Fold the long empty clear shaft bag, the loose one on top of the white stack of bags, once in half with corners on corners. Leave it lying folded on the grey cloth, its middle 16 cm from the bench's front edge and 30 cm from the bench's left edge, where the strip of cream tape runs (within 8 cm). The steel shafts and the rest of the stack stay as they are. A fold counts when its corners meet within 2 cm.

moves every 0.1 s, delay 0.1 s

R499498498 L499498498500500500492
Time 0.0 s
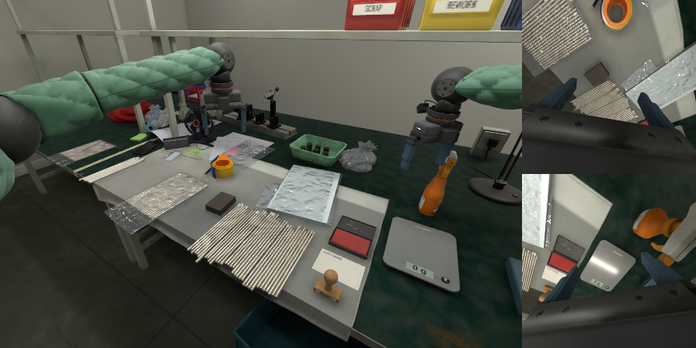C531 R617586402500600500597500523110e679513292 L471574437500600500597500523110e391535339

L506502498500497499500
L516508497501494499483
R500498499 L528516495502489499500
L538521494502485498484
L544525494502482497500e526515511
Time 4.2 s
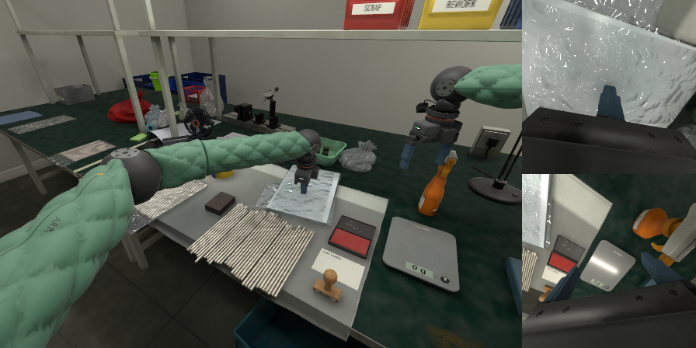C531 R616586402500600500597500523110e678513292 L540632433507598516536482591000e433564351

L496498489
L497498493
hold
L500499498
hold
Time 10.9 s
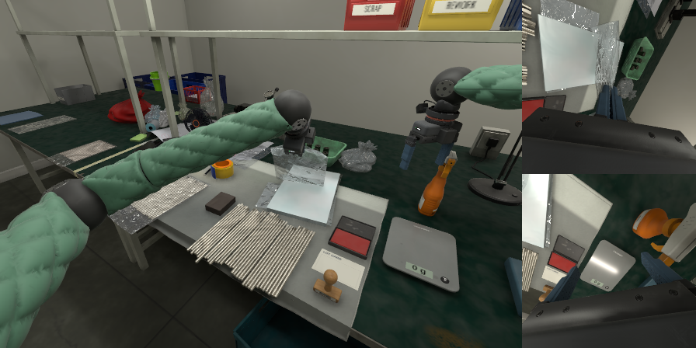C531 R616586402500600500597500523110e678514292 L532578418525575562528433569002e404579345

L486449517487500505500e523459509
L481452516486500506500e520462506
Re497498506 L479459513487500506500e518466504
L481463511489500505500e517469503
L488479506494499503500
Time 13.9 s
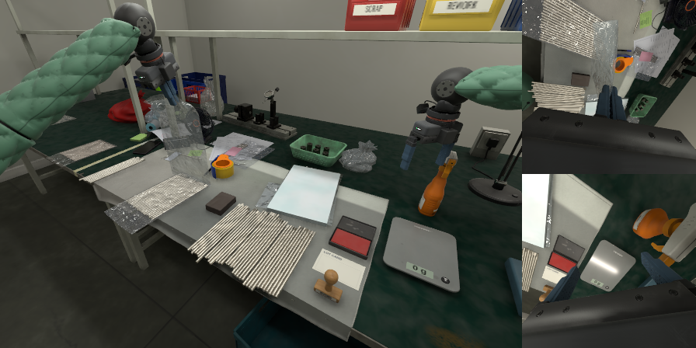C531 R617586402500600500597500523110e679514292 L431550436515593533540464584002e363559326

L443498504499501501500e486500490
Re495495507 L442498505e488498490
L442498506500501501500e490497492
L441498507500501500500e492497493
L445500514e500496500
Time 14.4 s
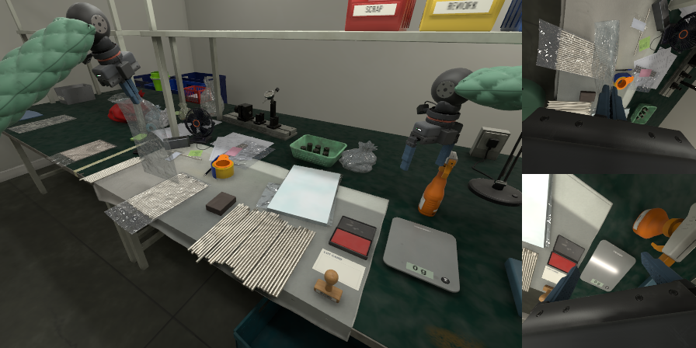C531 R617586402500600500597500523110e679514292 L401550439515594531542465584002e354558318

L448502522e508492507
L451503528
L452504530
R500497498 L456504530502500500500
L463506528
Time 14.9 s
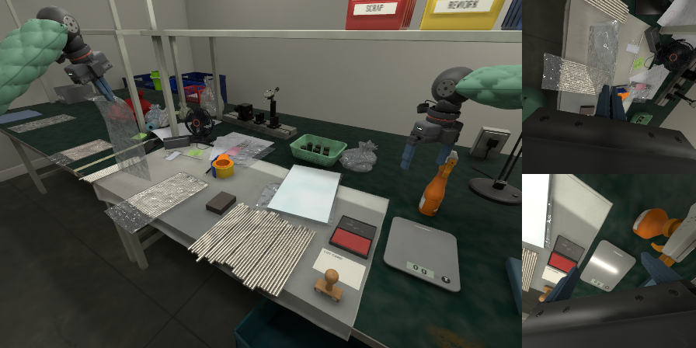C531 R617585402500600500597500523110e679514292 L375551452517594531542465584002e356553319

L477509526503500500500
L494512523504500500500
L504516521505499499500
L509517521506500498500
L511519520507500496500
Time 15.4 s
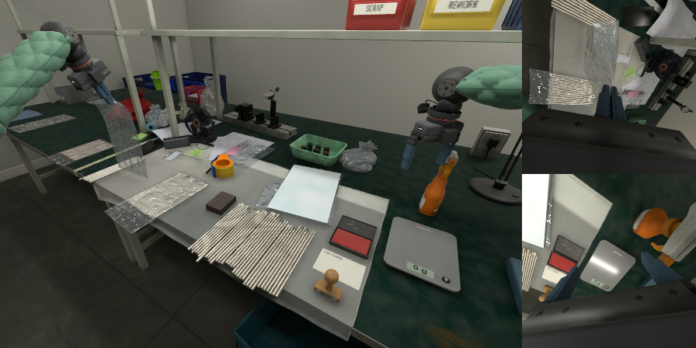C531 R617585402500600500597500523110e680514292 L368558465518591536541460582002e364551326

L511520519508500495500e513513509
L510523518510500495500
R499498498 L509524516512500495500
L508530514512500494500
L507531512512500493500
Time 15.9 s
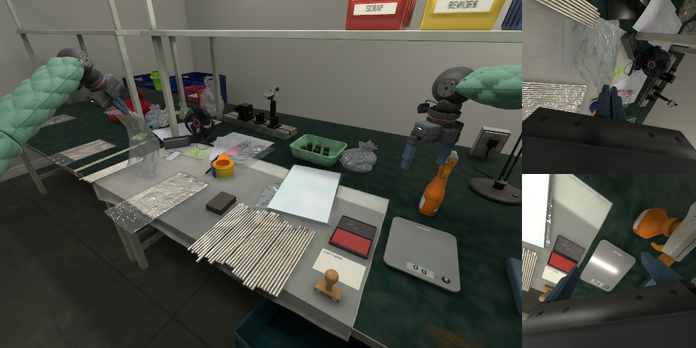C531 R617585402500600500597500523110e679514292 L373570476525582551538443573002e365561327

L506530510512500493500
L505527508511500494500
L502515504
hold
R501498498 L500497498501500500500
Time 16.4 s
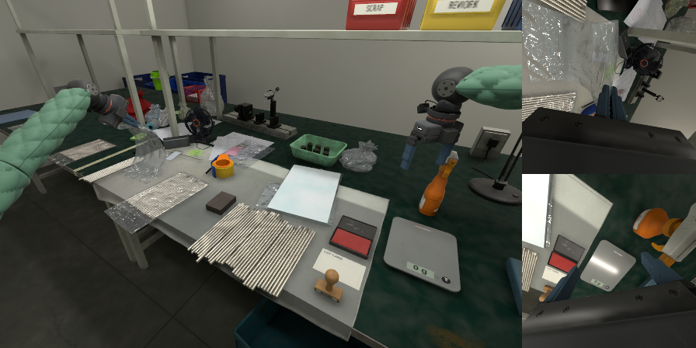C531 R617585402500600500597500523110e680514292 L376584481532571563532430563002e363577323

hold
hold
hold
hold
hold
L501499499
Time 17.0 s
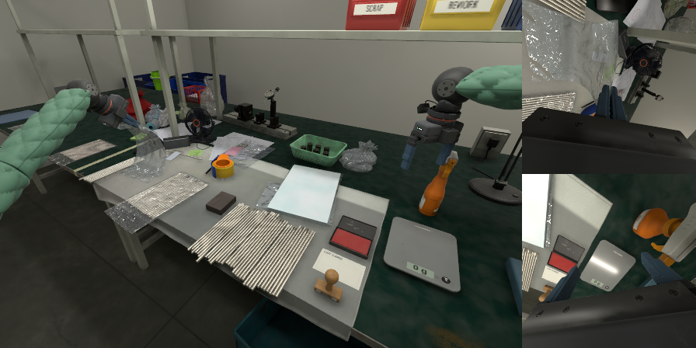C531 R617586402500600500597500523110e680514292 L376584480532571563532429563002e362577323

hold
hold
hold
L499507504503500498500
L499518510506501496500
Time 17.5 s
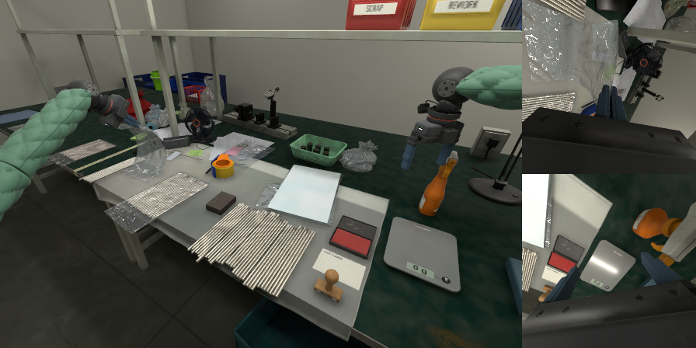C531 R617586402500600500597500523110e680514292 L376584481532570563532429563002e362578323

R499498499 L499528514509502495500
L498530513511501495500e514523505
L497532506512501494500e508530498
L496532498512500494500e502535492
L494533492511500494500
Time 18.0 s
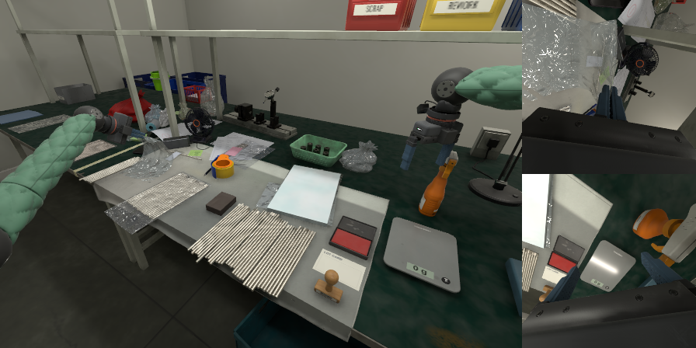C531 R617586402500600500597500523110e679514292 L375600486539556573527417549002e365589322

L494531489509500495500
L492530486506500496500
L493528485
L491528484500500500500
L491526484497501501500
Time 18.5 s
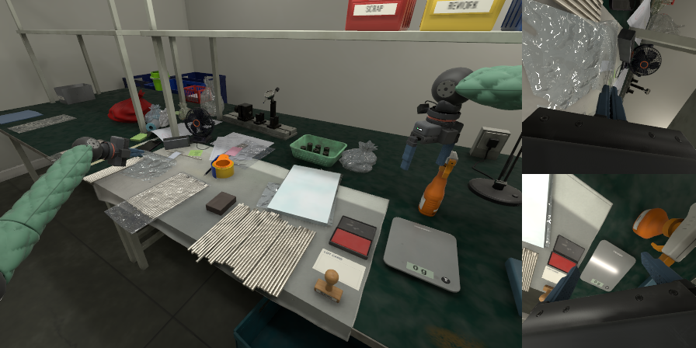C531 R617586402500600500597500523110e680514292 L372616481542544579521410539002e361607313

L490525482495500503500
L491521483493500504500
L492518485492500504500
L493515488493500504500
L495511490493500504500e500492504
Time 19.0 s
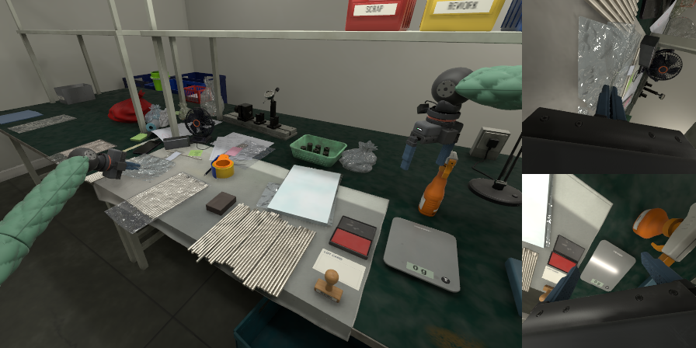C531 R617586402500600500597500523110e680514292 L368629473540555574526416548002e357611307

L496509492494500503500
L497503495496500502500
hold
hold
hold
